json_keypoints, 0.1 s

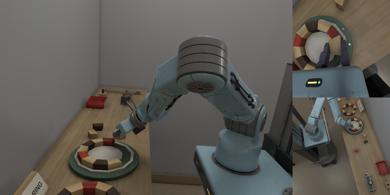R 484 -71 929, 61 -35 -71, -49 -87 0, 27. Camera 426 729 1315, -3 -96 -29, -100 1 8
{"arm": {"points": [409.9, -29.1, 1014.1, 495.2, -50.5, 929.1, 472.1, -91.4, 929.2]}}

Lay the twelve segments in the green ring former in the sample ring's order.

{"arm": {"points": [409.6, -30.0, 1006.1, 492.7, -55.3, 921.1, 473.9, -88.5, 921.2]}}
